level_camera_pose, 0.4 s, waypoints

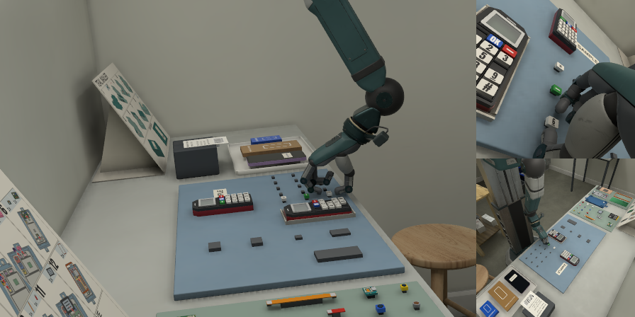R 151 434 1233, -3 100 5, -98 -4 19, 13, tips 18 27 107, 18 67 107, 7 44 74. Camera 1249, -2 26 96, 100 9 0
R538609558497600505402496519013t500500500i500500500m500500500

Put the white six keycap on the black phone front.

R538609558497600505402496519004t500505500i501490501
